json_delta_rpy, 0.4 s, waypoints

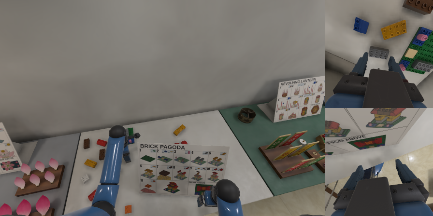R 232 -221 79, 0 0 -100, -3 -100 0, 94. L 482 212 55, 0 0 -100, 95 32 0, 60. Base. Camera 110 0 852, 68 0 -73, 0 -100 0

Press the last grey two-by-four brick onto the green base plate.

{"right": {"position": {"x": 0.0, "y": 0.1, "z": 0.0}}, "left": {"position": {"x": -1.3, "y": 0.6, "z": -19.2}, "rotation": {"roll": 0.0, "pitch": 0.0, "yaw": -0.5}}, "base": {"forward": 0.1, "left": 0.0, "turn_left": 0.0}}
